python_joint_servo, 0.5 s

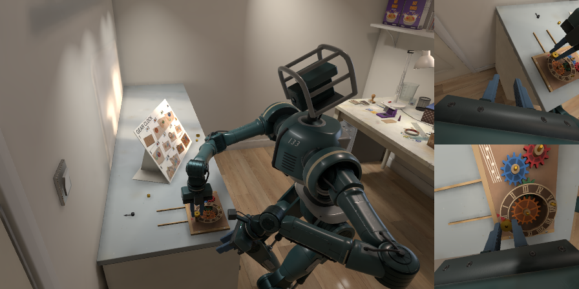R joints 73 2 -72 75 -112 102 155, 476 43 53, 0 -1 -100, -100 -5 0, 23. L joints 17 84 -20 133 -109 51 18, 428 269 115, 58 -34 -74, -51 -86 0, 32. Torso joints 320. Base. Camera 595 893 836, -19 -85 -49, -98 21 2
right.servo_j([1.267, 0.036, -1.254, 1.313, -1.957, 1.786, 2.708])
right.gripper.move(0.023)
left.servo_j([0.297, 1.467, -0.355, 2.316, -1.894, 0.885, 0.318])
left.gripper.move(0.032)
torso.move(0.320)
base.move(0.000, 0.000, 0.000)

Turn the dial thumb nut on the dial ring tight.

right.servo_j([1.314, 0.045, -1.318, 1.305, -1.892, 1.745, 1.848])
right.gripper.move(0.038)
left.servo_j([0.298, 1.467, -0.354, 2.316, -1.893, 0.887, 0.318])
